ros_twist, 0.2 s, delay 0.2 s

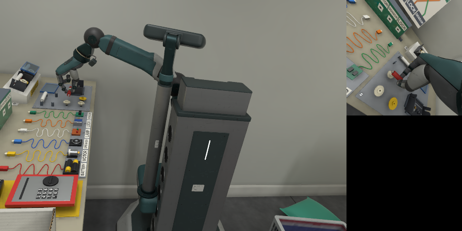R 130 516 844, 12 -11 -99, -3 99 -12, 2, tips 15 35 124, 16 58 126, 7 45 63. Base. Camera -990 364 1290, 88 -23 -41, -17 -97 16

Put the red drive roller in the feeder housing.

twist: {linear: {x: 0.000, y: 0.000, z: 0.000}, angular: {x: 0.00, y: 0.00, z: 0.00}}
gripper: {position: 0.000}
thumb: {thumb_x: 0.000, thumb_y: 0.000, thumb_z: 0.000}
index: {index_x: 0.000, index_y: 0.000, index_z: 0.000}
middle: {middle_x: 0.000, middle_y: 0.000, middle_z: 0.000}
cmd_vel: {linear: {x: 0.231, y: 0.000}, angular: {z: 0.01}}
